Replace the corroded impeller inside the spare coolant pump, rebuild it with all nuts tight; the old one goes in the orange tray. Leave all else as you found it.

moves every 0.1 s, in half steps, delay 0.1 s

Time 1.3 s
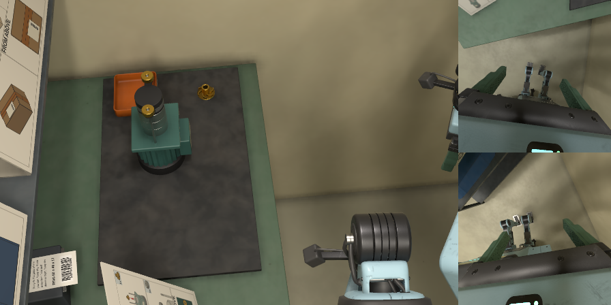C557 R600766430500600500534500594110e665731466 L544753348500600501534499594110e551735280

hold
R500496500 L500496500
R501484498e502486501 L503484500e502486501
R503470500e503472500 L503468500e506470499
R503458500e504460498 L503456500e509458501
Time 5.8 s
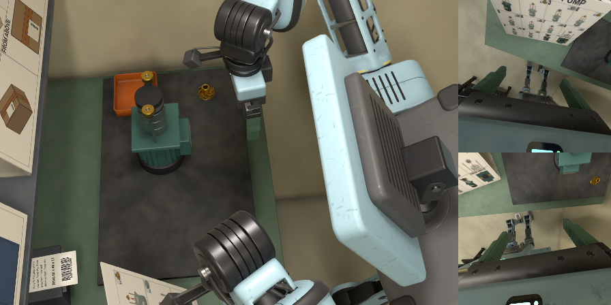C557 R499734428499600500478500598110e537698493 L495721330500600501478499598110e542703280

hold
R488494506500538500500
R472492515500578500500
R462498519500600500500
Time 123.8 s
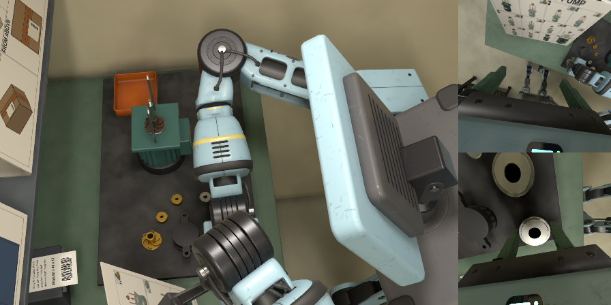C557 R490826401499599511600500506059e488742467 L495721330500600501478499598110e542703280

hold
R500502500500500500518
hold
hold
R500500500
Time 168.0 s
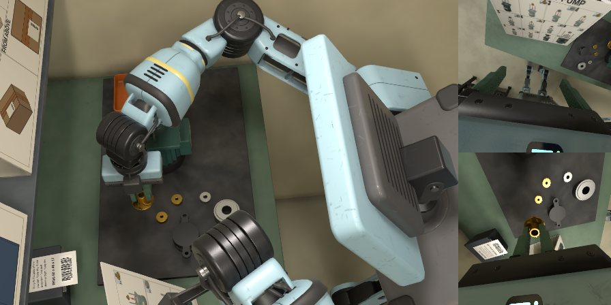C557 R444783419500600499600500507019e496726476 L495721330500600501478499598110e542703280

R500402569502500501500
R502410580e532480538
R504420591e533490543
R504434601e535494544
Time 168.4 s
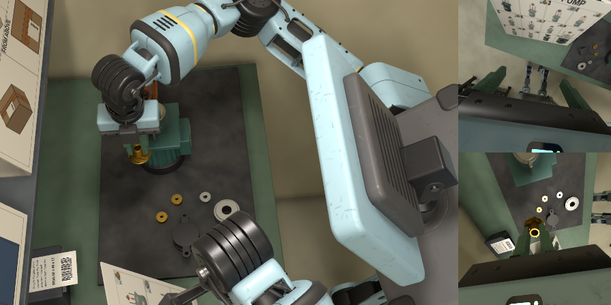C557 R445765433500600500600500507019e502721482 L495721330500600501478499598110e542703280

R503454610e535504547
R504476616e533514550
R504512608e532526552
R504540588e528532547
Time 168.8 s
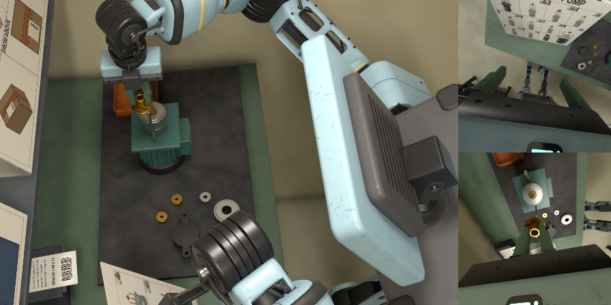C557 R446757457500600499600500507019e510722492 L495721330500600501478499598110e542703280

R502558556e519534536
R501556526e508530523
R500534507e503516510
R500510500
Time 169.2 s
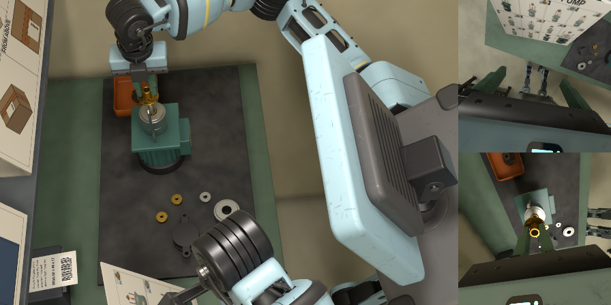C557 R447769467500600500600500507019e514730501 L495721330500600501478499598110e542703280

hold
hold
hold
R500510503
R500520503
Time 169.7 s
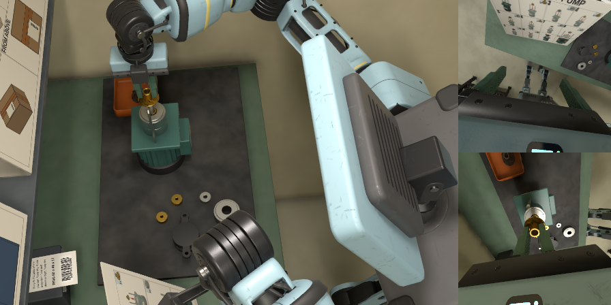C557 R447769467500600500600500507019e514730501 L495721330500600501478499598110e542703280

R499526502
R500528500
R500530500
R500530500
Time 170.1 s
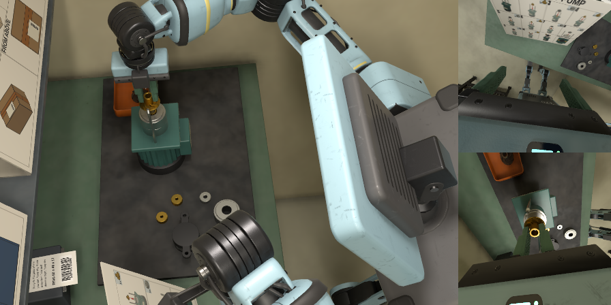C557 R447775468500600500600500507019e515732502 L495721330500600501478499598110e542703280

R500528500
R500522500
R500512500
hold
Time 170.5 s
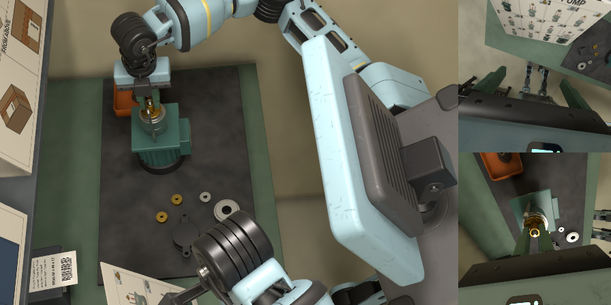C557 R447780468500600500600500507019e515733502 L495721330500600501478499598110e542703280

hold
R500502500500500500516
hold
hold
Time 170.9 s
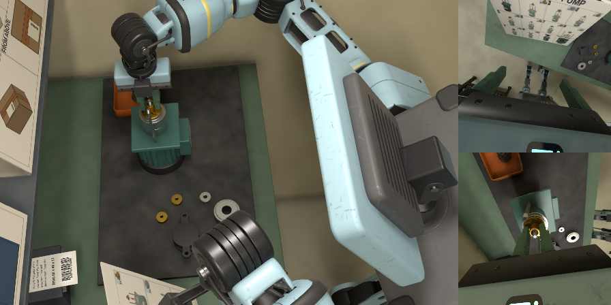C557 R447780468500600500600500507027e515734503 L495721330500600501478499598110e542703280

hold
R500488500
R500468500
R505446493
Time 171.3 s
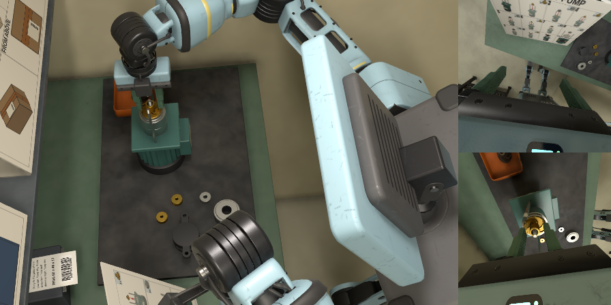C557 R447777468500600500600500507035e515732502 L495721330500600501478499598110e542703280

R513428485
R533430464e506476495
R561448435e509486501
R579476416501500498540
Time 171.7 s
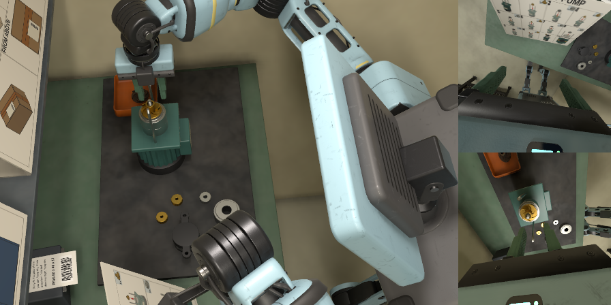C557 R454764460500600500600500507035e516728501 L495721330500600501478499598110e542703280

R585504411501500498540
R585532411498500499535
R579554416
R570574425
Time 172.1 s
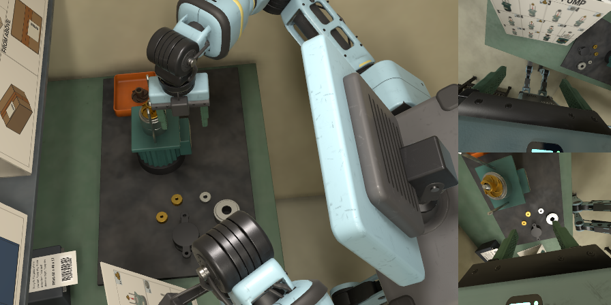C557 R472769441499600500600501507077e517726501 L495721330500600501478499598110e542703280

R562592434e480516491
R552606444e475522490
R543616457e474526489
R533622467e468530482
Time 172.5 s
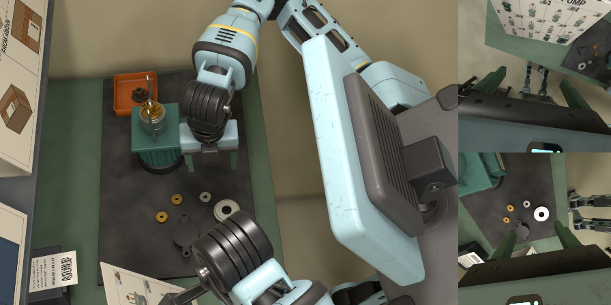C557 R482787429500600500600500507077e514728500 L495721330500600501478499598110e542703280

R523626477e467534481
R514612488e472534485
R506590495e478532489
R503556500e487524494
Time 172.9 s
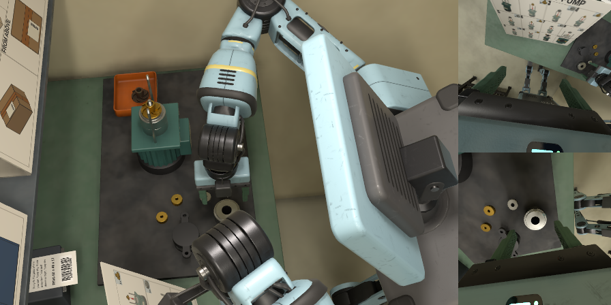C557 R486812425500600500600500507077e507735496 L495721330500600501478499598110e542703280

R502526501
R500506500
hold
hold
hold
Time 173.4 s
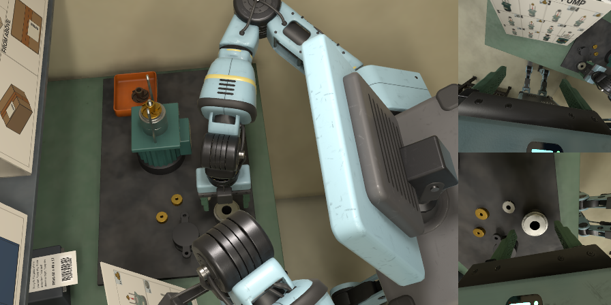C557 R486818425500600500600500507077e506738496 L495721330500600501478499598110e542703280

R501524498
R501548498
R501550498
R500536500
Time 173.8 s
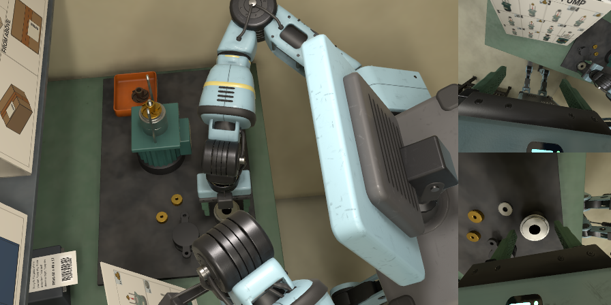C557 R486824425500600500600500507077e504740494 L495721330500600501478499598110e542703280

R500518500
R502506501500502500473
hold
R500500500
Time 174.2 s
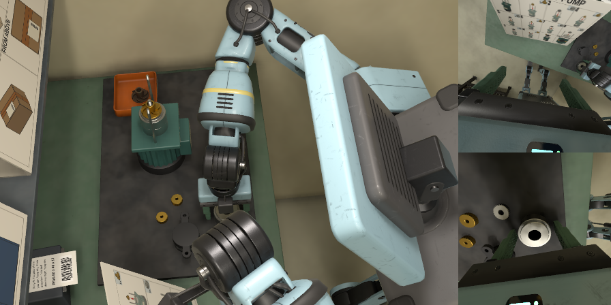C557 R486828425500600500600500506060e503741493 L495721330500600501478499598110e542703280

hold
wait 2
R500488500
R500472500
R497448500
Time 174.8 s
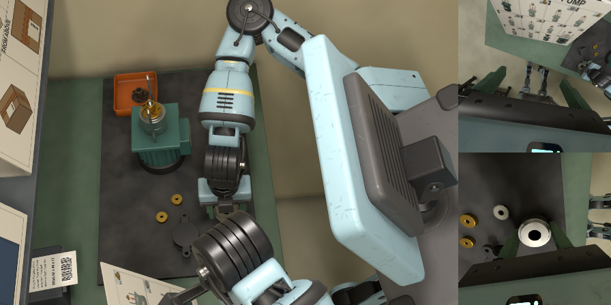C557 R486826425500600500600500506059e504740494 L495721330500600501478499598110e542703280

R496424502e519476511
R493402507e528472520
R485390514e531470519
R477386523
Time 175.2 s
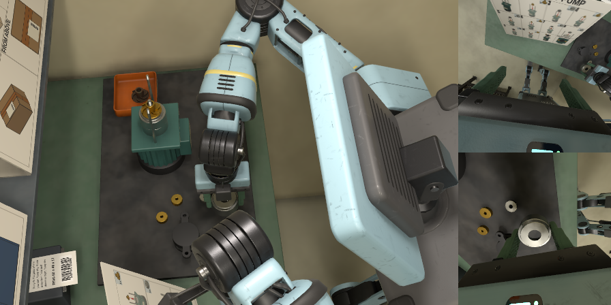C557 R485809426500600500600500506059e509734498 L495721330500600501478499598110e542703280

R468388531
R461392541
R455400546
R447406553
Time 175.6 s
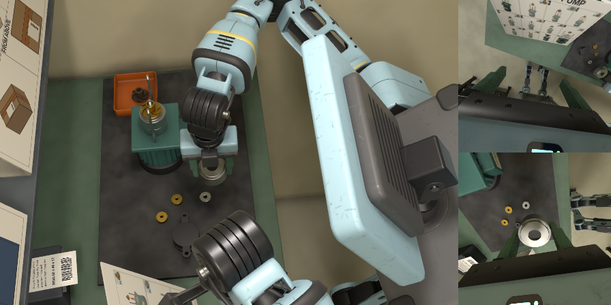C557 R479787432500600499600500506059e515730501 L495721330500600501478499598110e542703280

R440412560503500500500e509488501
R435424567e503494500
R429432572502500501500
R426448577
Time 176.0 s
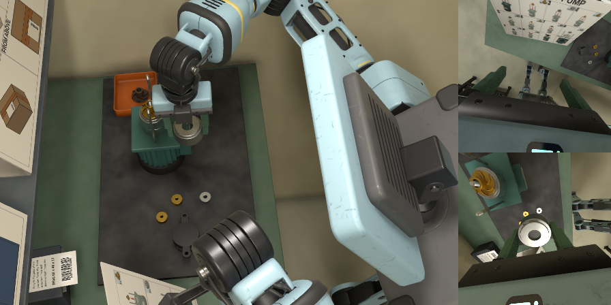C557 R466767447501600500600499506059e517727502 L495721330500600501478499598110e542703280

R423466580
R427498576
R438528564
R461548541
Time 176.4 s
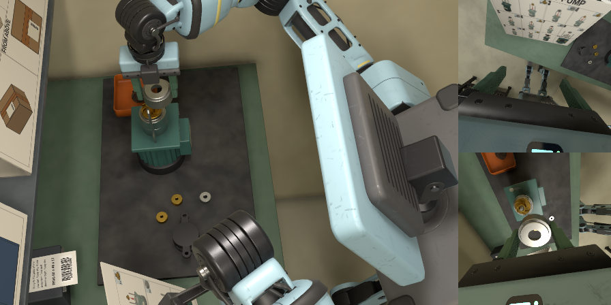C557 R450762463501600499600499506059e515727500 L495721330500600501478499598110e542703280

R481552521
R495532507
R499510502
R500500500
